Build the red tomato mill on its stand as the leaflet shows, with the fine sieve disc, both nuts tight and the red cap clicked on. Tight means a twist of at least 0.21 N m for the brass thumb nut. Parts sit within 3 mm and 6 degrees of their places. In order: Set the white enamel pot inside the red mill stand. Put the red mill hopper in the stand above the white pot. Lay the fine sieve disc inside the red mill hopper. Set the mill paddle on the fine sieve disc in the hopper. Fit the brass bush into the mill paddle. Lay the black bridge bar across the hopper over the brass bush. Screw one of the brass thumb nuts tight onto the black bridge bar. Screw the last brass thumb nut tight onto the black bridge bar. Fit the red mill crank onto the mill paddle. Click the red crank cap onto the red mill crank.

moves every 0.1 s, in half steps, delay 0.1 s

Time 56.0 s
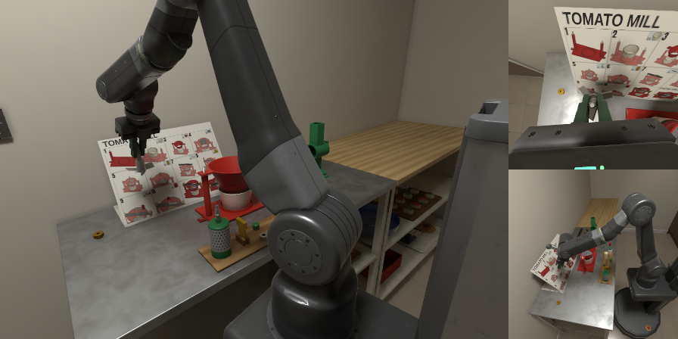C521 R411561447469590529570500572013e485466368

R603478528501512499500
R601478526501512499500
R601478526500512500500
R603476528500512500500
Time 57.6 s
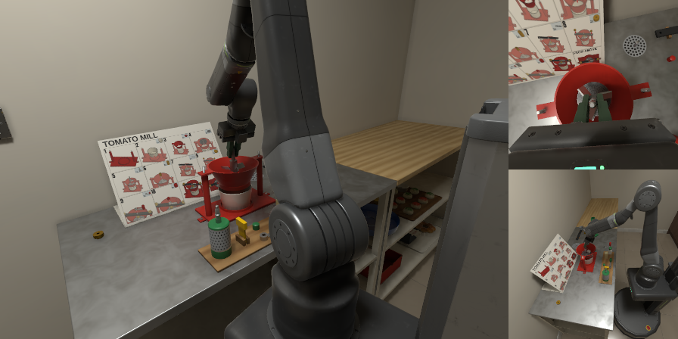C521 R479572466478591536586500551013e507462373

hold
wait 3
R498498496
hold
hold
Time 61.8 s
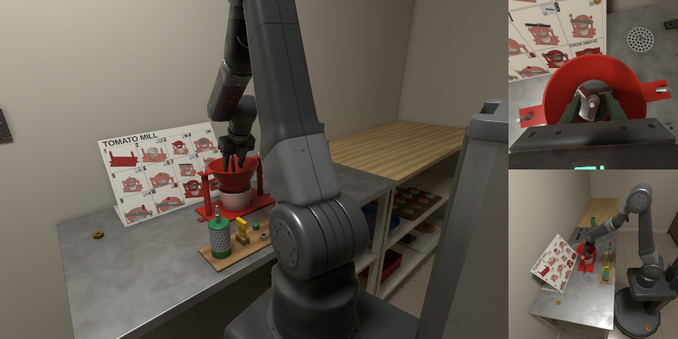C521 R479583466478591536586500551046e504465380

R500456497
R500440497
R501428499
R501422499
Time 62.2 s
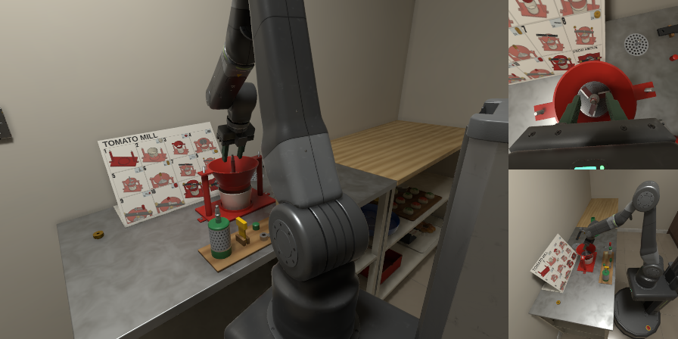C521 R479572466478591536586500551046e507462374

R500422500
R499424499
R500438497
R500456497
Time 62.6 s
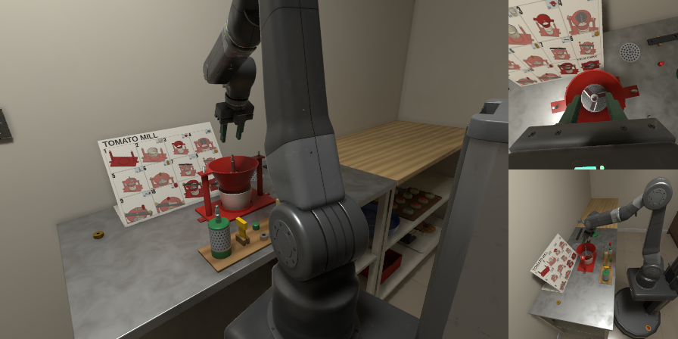C521 R478556466478591536586500551046e511459366

R500476500
R500492500
hold
hold
hold
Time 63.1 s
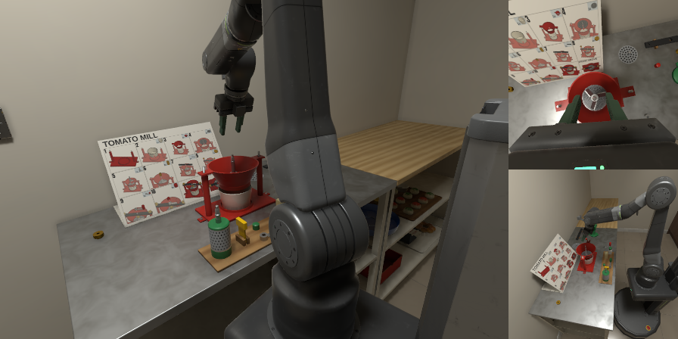C521 R479551466478591536586500551046e512459363

hold
B500499500
B499494500
B497485500
B496475500
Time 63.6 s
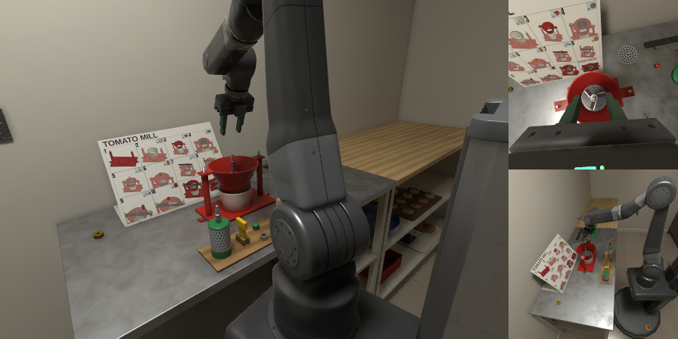C521 R479551467479591536586500551046e513459364

B494466500
B493458500
B491451500
B490445501
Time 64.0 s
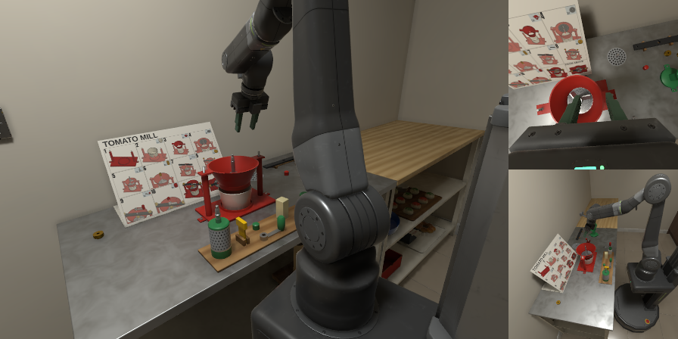C521 R493551477479591536586500551046e524459373

B490440501
B489436500
B489434500
B488433500
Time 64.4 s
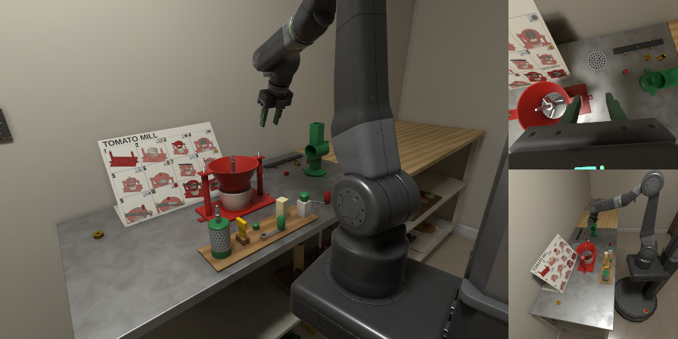C521 R515552493478591536586500551046e545459388

B488434500
B489436500
B490439501
B490443501
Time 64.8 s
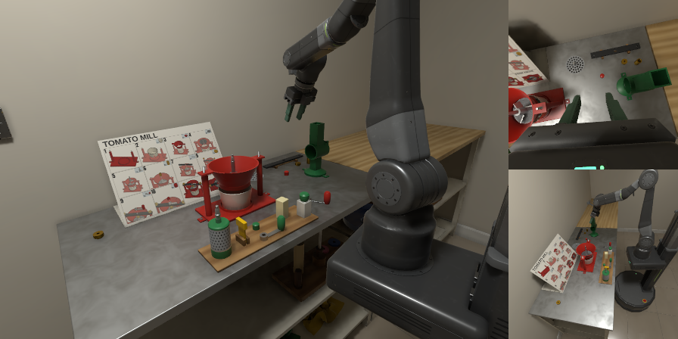C521 R538551511478591536586500551046e569459406

B491449500
B493457500
B494465500
B495473500
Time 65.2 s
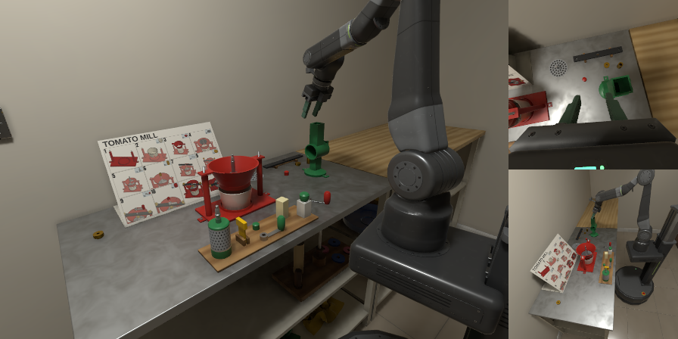C521 R555552524478591536586500551046e587459420

B497481500
B499491500
hold
hold
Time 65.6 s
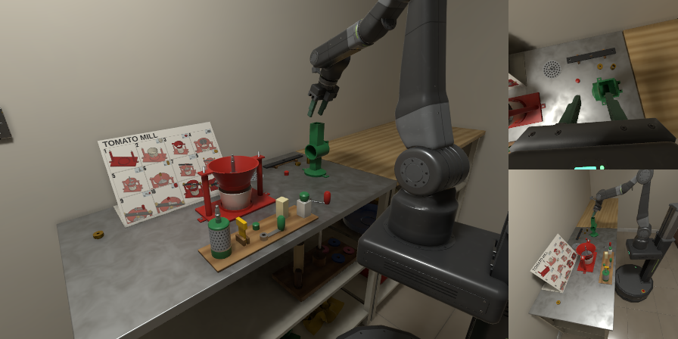C521 R561552528478591536586500551046e594459426

hold
R503498500500502500500
hold
hold
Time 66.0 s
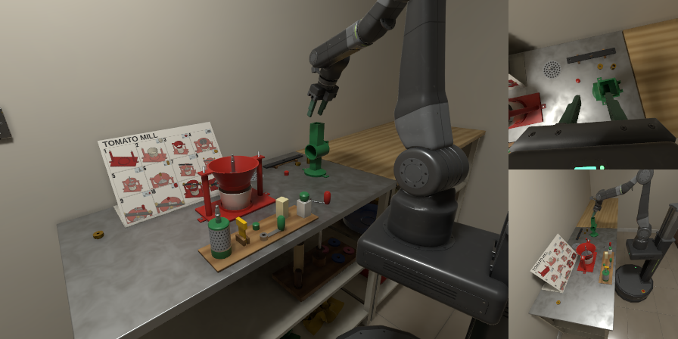C521 R560551528479591536586500551046e594459425

R500498506500494500500
R502498516500488500500
R502500530500480500500
R503500538500472500500
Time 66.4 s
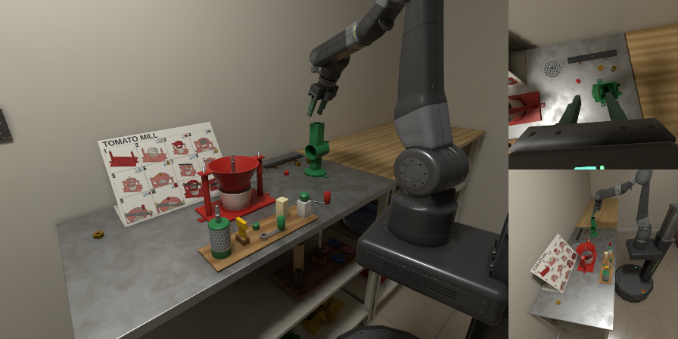C521 R561551531476591534583500556046e594459427

R504498542500466500500
R504498545500464500500
R504502545499466499500
R504508545500466497500
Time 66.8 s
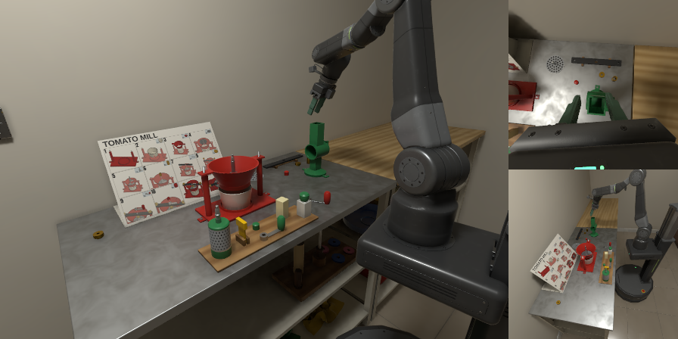C521 R561551541469591527566500575046e593462438

R504512545501466499500
R503516544500466500500
R505522544500466500500
R505526544500464500500
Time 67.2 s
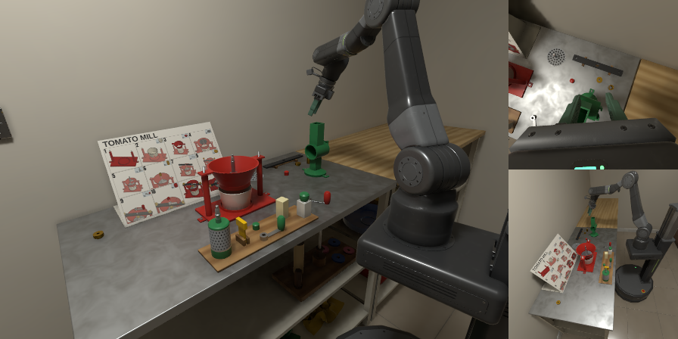C521 R562555551463591517544500590046e591468451

R505532544500464500500
R505540544501466499500
R505552544501466499500
R504564542501468499500
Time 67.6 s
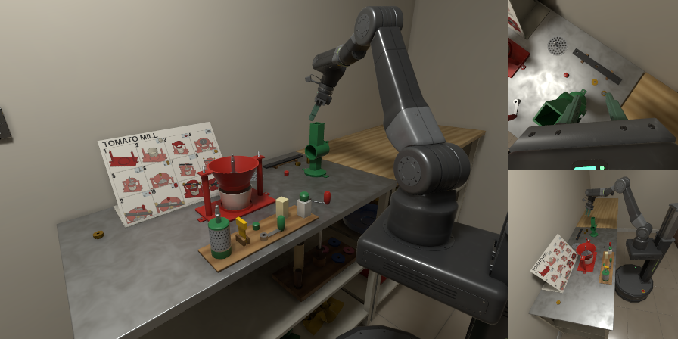C521 R563563562461592507518500598046e591478467

R505578535500472500500
R505588527500478500500
R502596518501484499500
R500596511501490499500
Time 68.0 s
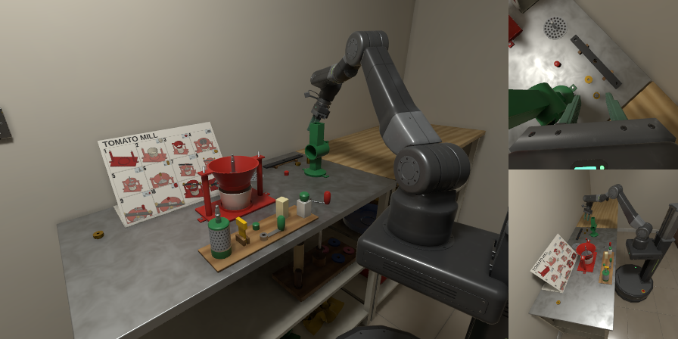C521 R564582570460592499498500600046e590492481

R500594503
R501586499
R500566497
R501542499
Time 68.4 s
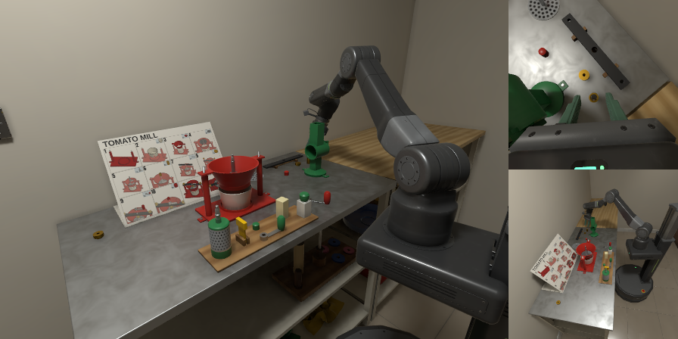C521 R564602571461592497495500600046e588502489

R500520497
R500504497
hold
hold
R500510497
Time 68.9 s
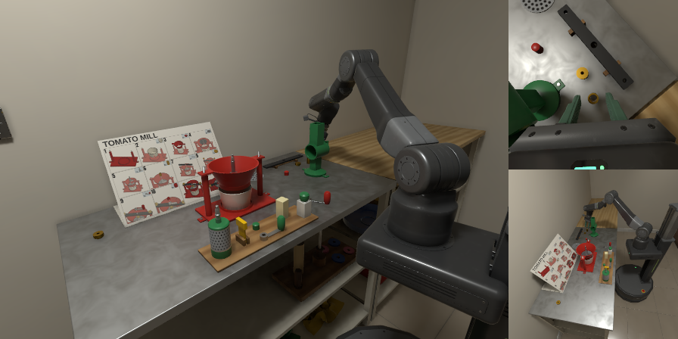C521 R564606571461592498495500600046e588504491

R498524496
R498536496
R498540496
R500534497
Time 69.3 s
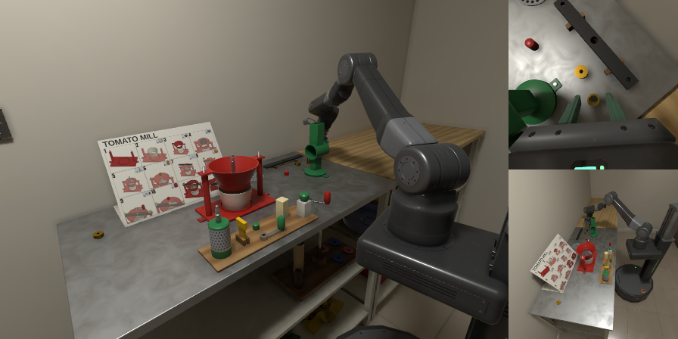C521 R564613571461592498495500600046e587507492

R500524497
R500510497
hold
hold
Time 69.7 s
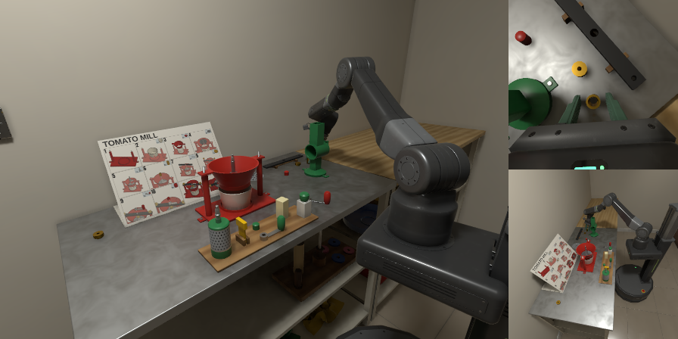C521 R564617570461592498495500600046e587510494

hold
R500498497500498500460
R500498497500498500460
R501498499500500500460
hold
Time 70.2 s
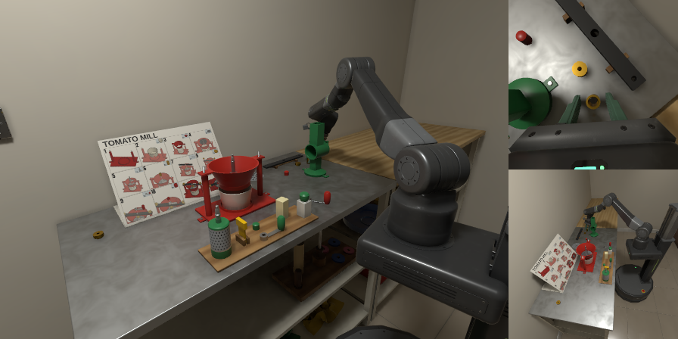C521 R564617570461592497494500600044e587510494

R500498497501500501466
hold
R500494497500500500500
R500478497
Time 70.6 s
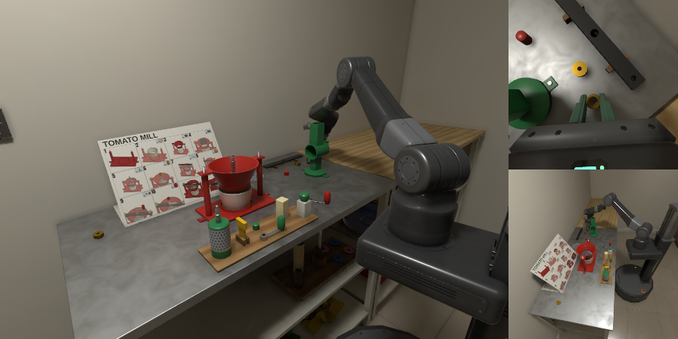C521 R564617570461592498494500600023e587510494

R500456497
R500428497
R500408497
R500394497
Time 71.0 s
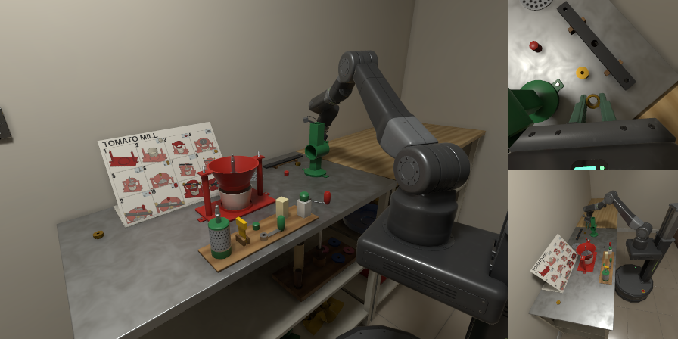C521 R564606571461592498494500600023e588505491

R498390493
R490392482
R475400468500502500500
R460418449500504500500
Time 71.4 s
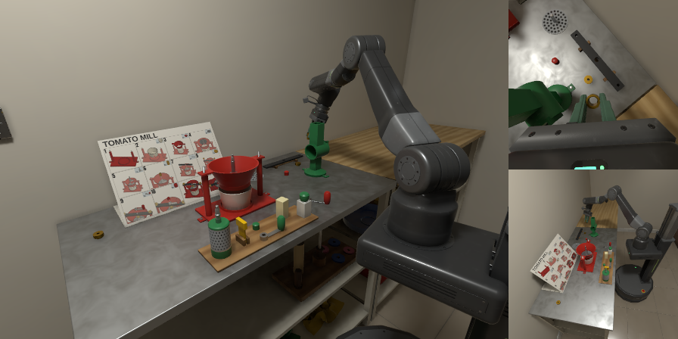C521 R562583568461592498494500600023e589494484

R449436432500504500500
R438456423500504500500
R435472417499506501500
R432482414499506501500
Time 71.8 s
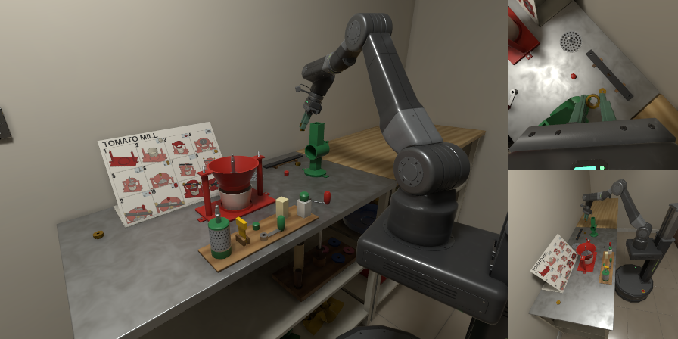C521 R550570554461592500498500600023e585481470

R432484414500506500500
R432486414500506500500
R434486413500504500500
R434486413500504500500
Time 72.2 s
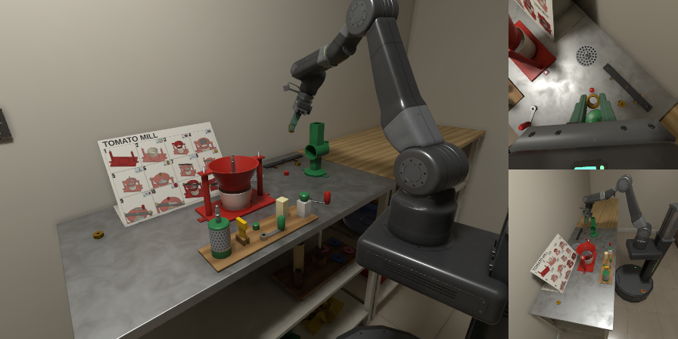C521 R535568535461592501503500600023e581472455

R432486414500506500500
R432488414499506501500
R434488413499506501500
R434486413500506500500
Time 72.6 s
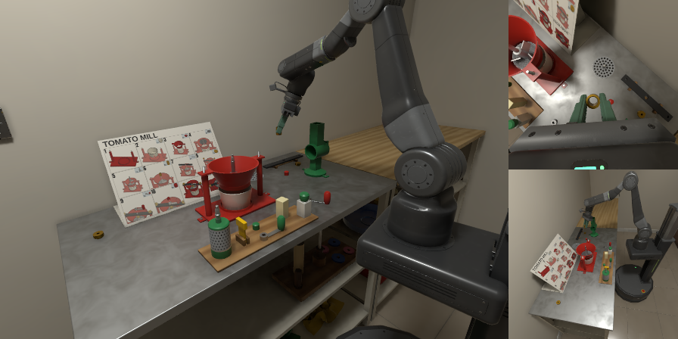C521 R520565516461592503508500600023e578467442

R432486414500504500500
R432488414500504500500
R432488414499506501500
R435486414499506501500
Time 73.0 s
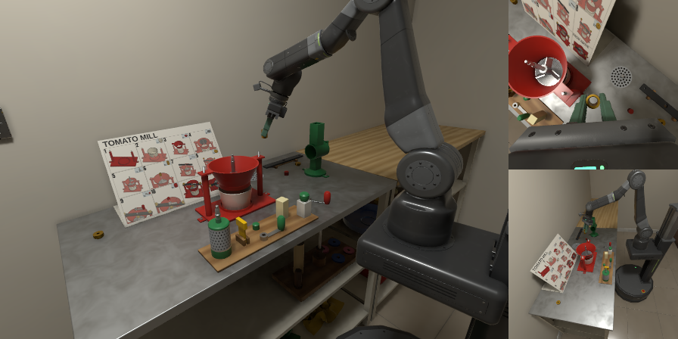C521 R505563498462592505512500599023e576463430

R435486414500506500500
R434486416500506500500
R434488416500504503500
R437492418499504501500
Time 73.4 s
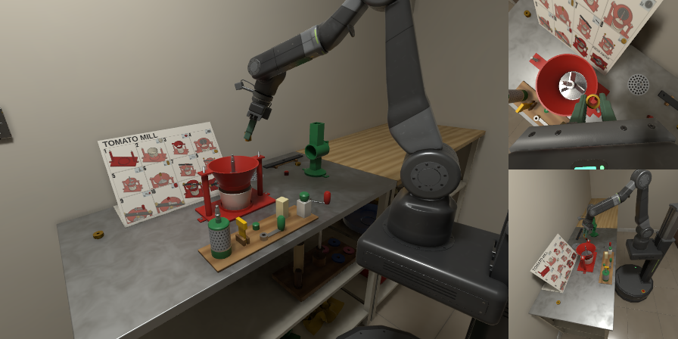C521 R490560479462592507517500599023e574462421

R441498425499504501500
R459512447500504500500
R481522471
R494516489
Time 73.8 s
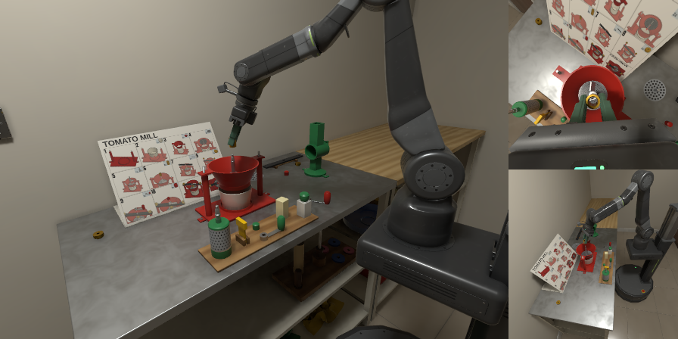C521 R479562465462592508520499598023e570462416

hold
hold
R503498500
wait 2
R504500501
hold
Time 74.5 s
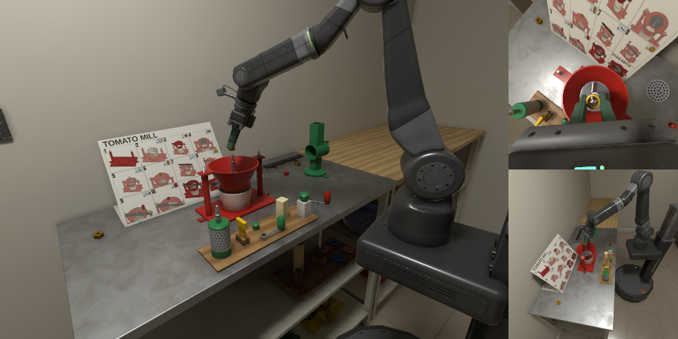C521 R478563465462592508520500598023e569463416

hold
hold
R503500500
R503504500
R503508500
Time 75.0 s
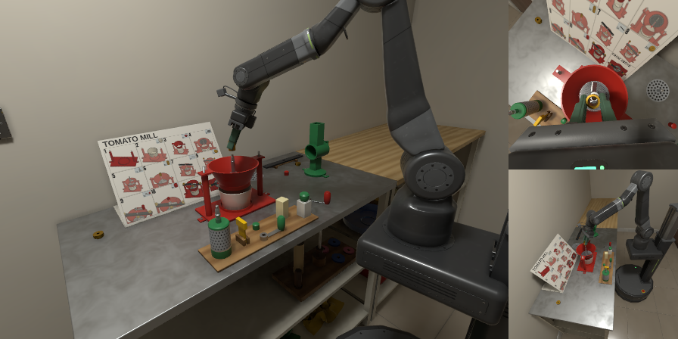C521 R479564465462592508520500598023e569463416

R503510500
R503510500
R503510500
R501508499
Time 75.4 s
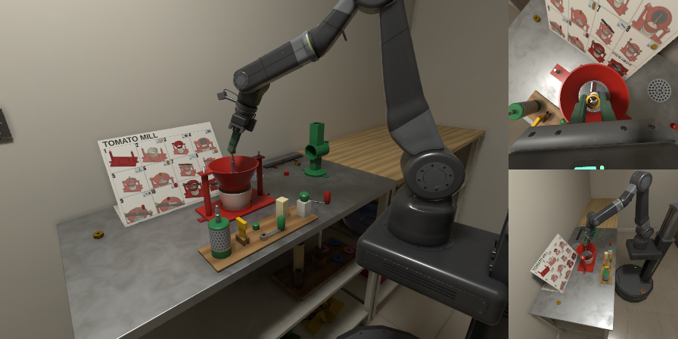C521 R479566465462592508520500598023e568463417

R501508499
R503510500
R503510500
R503510500
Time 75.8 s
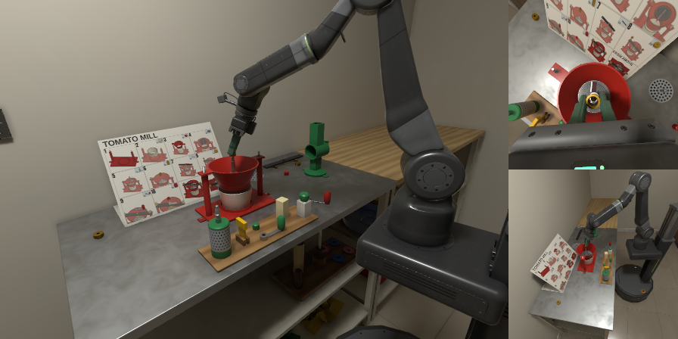C521 R479569465462592508520500598023e566464417

R501510499
R501508499
R501508499
R503508500
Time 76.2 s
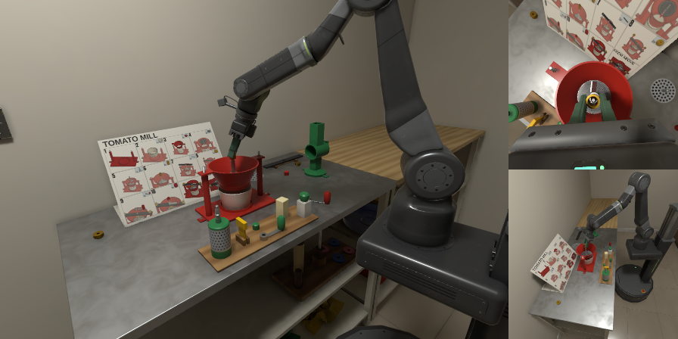C521 R479571465462592508520500598023e565464418

R503510500
R503510500
R503508500
R504508498
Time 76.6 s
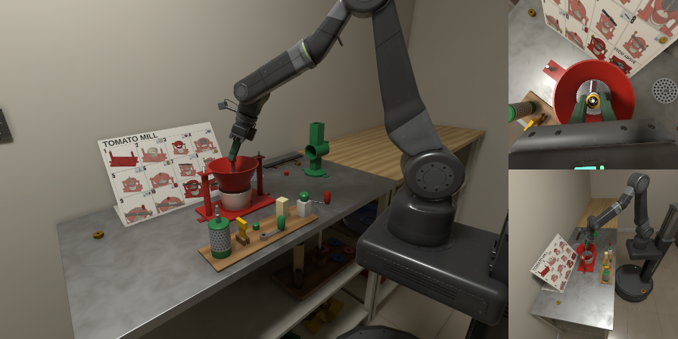C521 R479574465462592508520500598023e564465418

R504510498
R501510499
R501510499
R503510500
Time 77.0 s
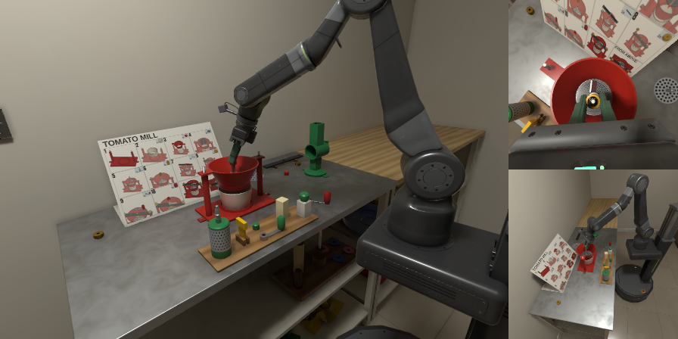C521 R479576465462592508520500598023e563466419

R503508500
R503508500
R501508499
R501508499
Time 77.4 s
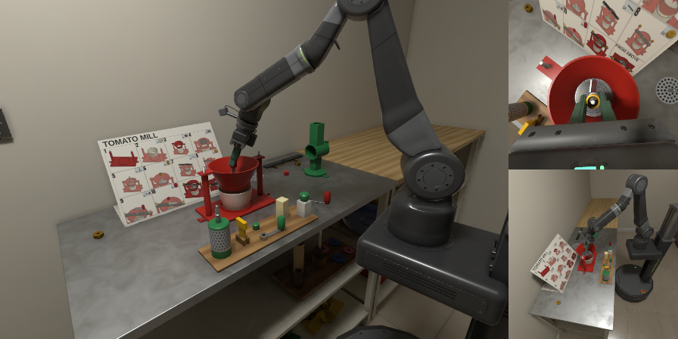C521 R479579465462592508520500598023e561466419

R503510500
R503510500
R503510500
R503510497
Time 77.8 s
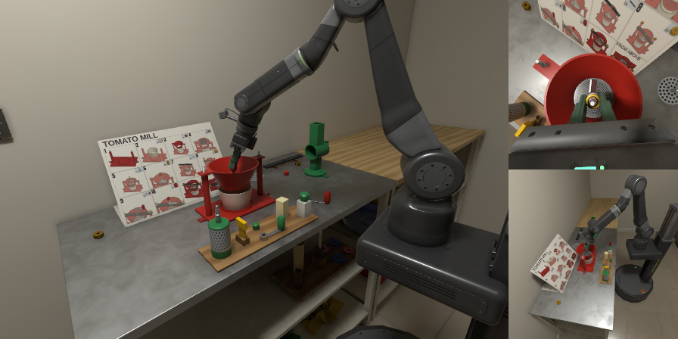C521 R479581465462592508520500598023e560467420

R504508498
R503508500
R503508500
R503506500
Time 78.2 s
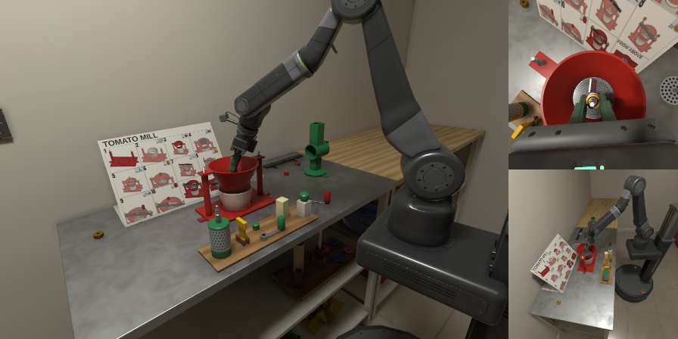C521 R479584465462592508520500598023e559468421

hold
hold
R503498500
hold
hold
R501498499
R501498499500500500529
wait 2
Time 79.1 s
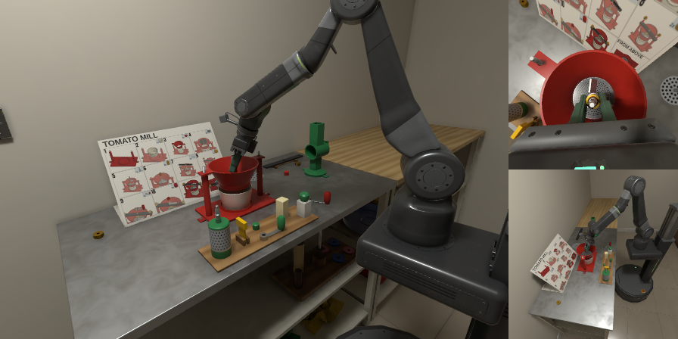C521 R479584465462592508520500598023e558468421

hold
hold
hold
R503492500
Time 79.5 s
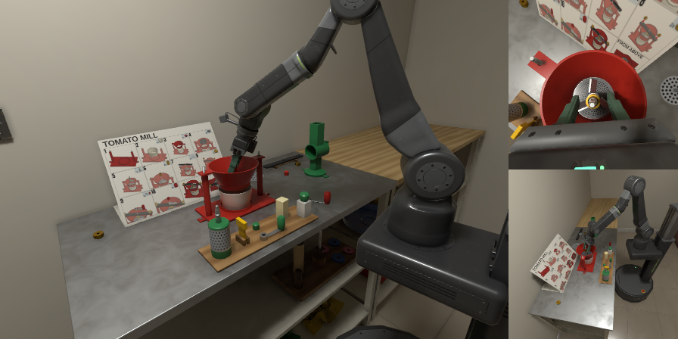C521 R479584465462592508520500598052e558468421

R503478500
R503460497
R503446497
R503434500
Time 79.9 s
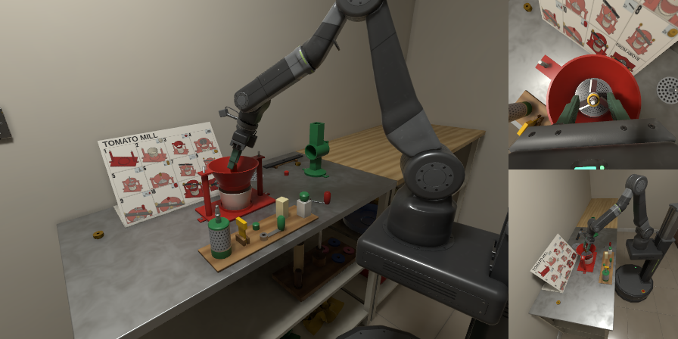C521 R479578465462592508520500598052e561467420

R501424501
R509428511501498499500
R524452542505492494500
R537482571511486491500
